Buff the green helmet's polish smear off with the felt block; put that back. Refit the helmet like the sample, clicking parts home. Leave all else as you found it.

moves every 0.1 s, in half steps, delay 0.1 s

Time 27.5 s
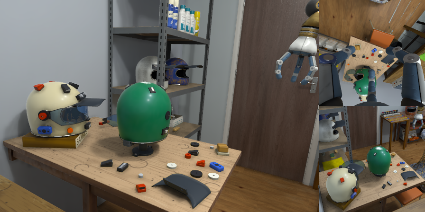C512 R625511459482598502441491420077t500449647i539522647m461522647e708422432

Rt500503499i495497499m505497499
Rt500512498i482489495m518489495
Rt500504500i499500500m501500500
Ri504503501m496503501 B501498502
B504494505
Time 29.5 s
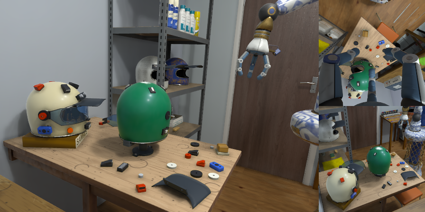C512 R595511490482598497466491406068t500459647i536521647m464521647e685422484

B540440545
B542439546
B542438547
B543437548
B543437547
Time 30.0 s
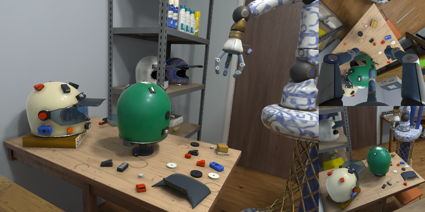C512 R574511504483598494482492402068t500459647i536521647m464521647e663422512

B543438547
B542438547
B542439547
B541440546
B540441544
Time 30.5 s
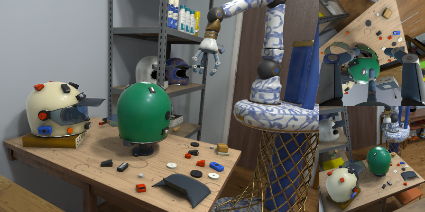C512 R550511514484598492500491400068t500459647i536521647m464521647e636422538

B538443543
B538444542
B536447540
B534449538
B532453536
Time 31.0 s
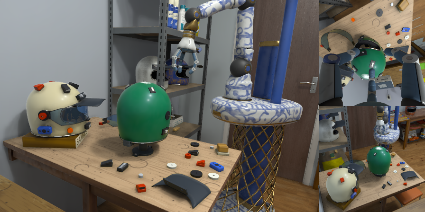C512 R527511519486598489516491402068t500459647i536521647m464521647e607422557

R502498499 B530456534
B528458532
B525462528
B522466525
B520469523
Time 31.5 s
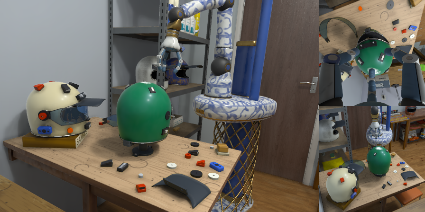C512 R509511521487598488527491404068t500459647i536521647m464521647e584422568

B517473520
B514478517
B511482513
B509486510
B506491507
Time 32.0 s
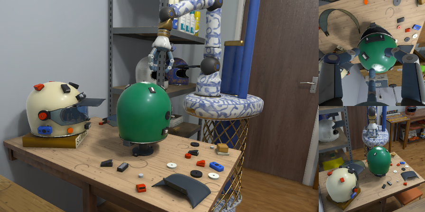C512 R500511521488598487533491406068t500459647i536521647m464521647e570422573

hold
hold
hold
hold
R512508497502500499500
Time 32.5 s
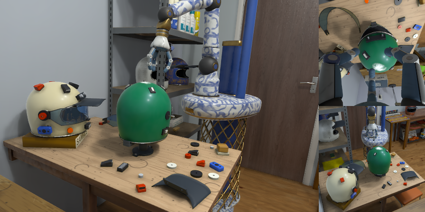C512 R499511520488598487534491406068t500459647i536521647m464521647e568422574

R529518491503502496500
R552534484505504496500
R571550477506504495500
R585560473508504494500
R588562471507506492500
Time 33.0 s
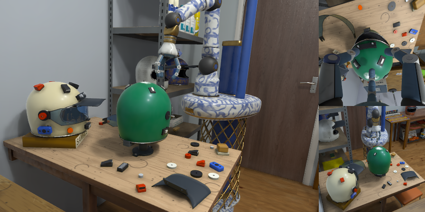C512 R511520517491599491531494405068t500459647i536521647m464521647e569422574

R586564472507506492500
R585568475507506492500
R585570475507506492500
R584570476508506494500
R582572477508508494500
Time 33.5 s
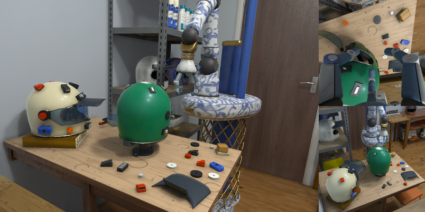C512 R534538509497600499525500403068t500459647i536521647m464521647e565423567

R582574477508508494500
R580574477507508497500
R578576478507510497500
R577576481505512497500
R577578481506512499500
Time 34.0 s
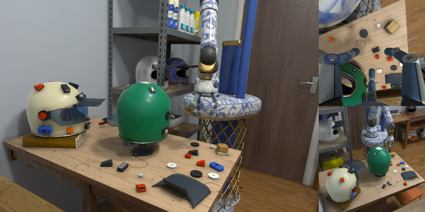C512 R556558504501600508517507402068t500459647i536521647m464521647e559428548

R576578484507512501500
R576578484507514501500
R574578487507516501500
R567572488506516504500
R551554491504514503500
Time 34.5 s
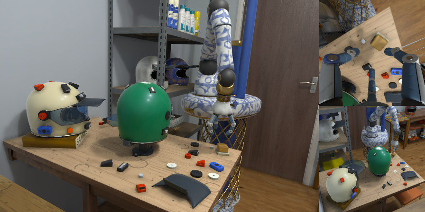C512 R577580500501599515504515401068t500459647i536521647m464521647e565442523

R533532495503508501500
R513514500500504500500
R504504500500502500500
hold
hold
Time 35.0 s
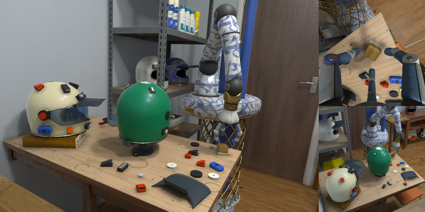C512 R583586499500598517498517402068t500459647i536521647m464521647e572449515

hold
R498508501
R498518501500498500500
R500532500
R500542500
R497540499497500499500
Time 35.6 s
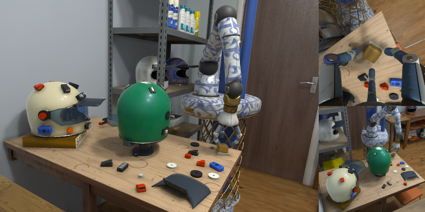C512 R583590499500598517499517402068t500459647i536521647m464521647e572452513

R498532501
R501520502
R500510500
hold
hold
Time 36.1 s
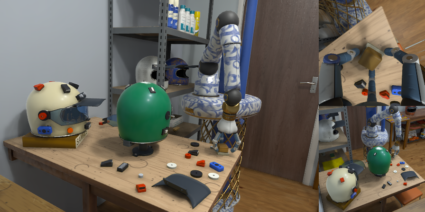C512 R583598499501599516499516401068t500459647i536521647m464521647e573458508

hold
Rt500506500i495497500m505497500
Rt500511500i490494500m510494500
Rt500512500i490494500m510494500
Rt500511500i490494500m510494500
Rt500508497i488494496m512493496
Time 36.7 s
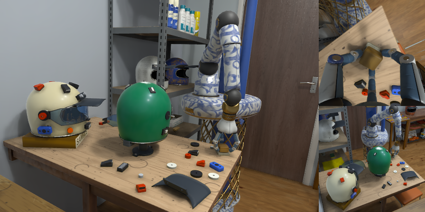C512 R583598499501599516499516401051t500467647i530517647m470517647e573458508

Rt500518492i476487488m525486488
Rt500525487i466481479m534481479
hold
Rt500522490i468485482
Rt500520491i467486482m534484481
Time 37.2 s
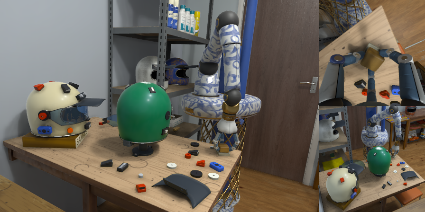C512 R583598499501599516499516401043t500473645i527513645m472514646e573458508

hold
Ri467487482m534485481
hold
R500496500
R500490500
R495476498500496500500i466488482
R484456494499492498500
R471438490496486497500m535486480
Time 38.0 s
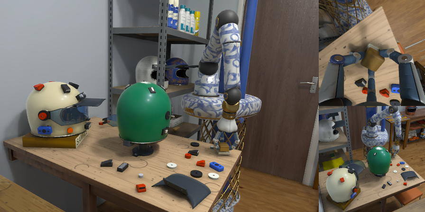C512 R582595498500599516500516401043t500474644i527513645m472514646e572456510

R455424484496478497500
R445416482496470497500
R440414480496470497500
R436414482496470497500t500518492i465488481m536485480
R435414484497470499500
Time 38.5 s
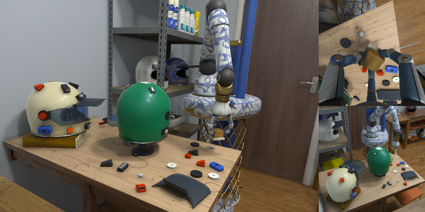C512 R570575494500599512521512403043t500474644i527514645m472515646e561442524

R434414487499468498500
R435416489499470498500
R433416490499470498500
R431416491497470499500
R429418491497468499500t500517493i464489481m536486480
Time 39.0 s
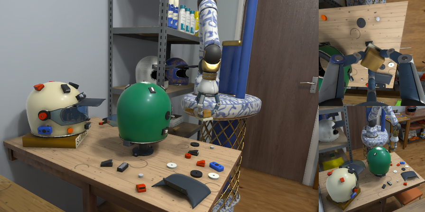C512 R553552491498600510548509413043t500474644i527514645m472515646e555432542

R428418492499468498500
R427420495500468500500
R425424496500468500500
R421426498500466500500
R417428497501464502500
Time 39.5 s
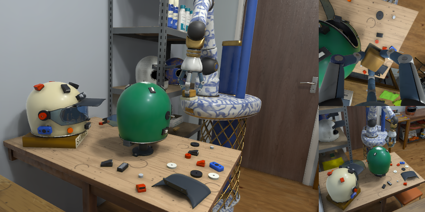C512 R533530489497600507571508430043t500474644i527515645m472515646e554428553

R415432498501462502500t500515494m536487480
R414440501501460502500
R408448502501458502500
R402458500504454503500i464489480m537487479
R401474501505452502500
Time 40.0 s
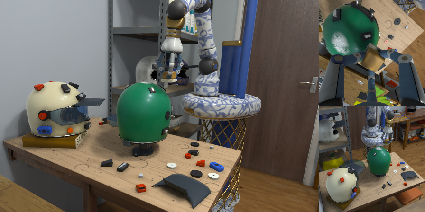C512 R510513489493600506591508460043t500474644i527515645m472515646e549428555

R402490500506450504500
R420504500504458503500
R447510501502472504500
R471508500501484502500t500514495m537488480
R489502501
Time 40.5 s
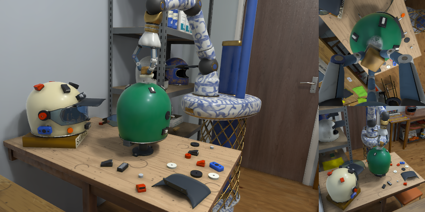C512 R488511490489599507599511498043t500474644i527515645m472515646e538433552

hold
R502500499499500503500
R502500499
Rt500513494i464490480m538489479
hold
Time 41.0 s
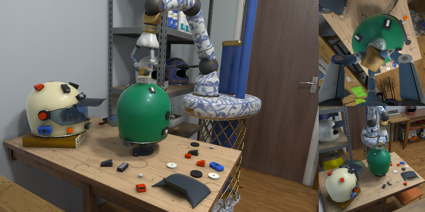C512 R486511490488599506599512501043t500474645i527515645m472515646e538433552

hold
R500502500502500499500t500512495i464491481
R498508501501500497500
R494516501501500497500i463491481
R495522503501500497500
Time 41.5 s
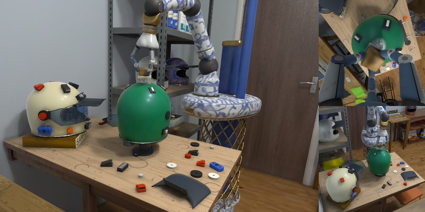C512 R486512490489599507599511501043t500475645i527515645m472516646e537434552

R496522502501500497500t500511496
R498518501501500497500
R498512501m538489479
R500506500i463491481
Rt500510496
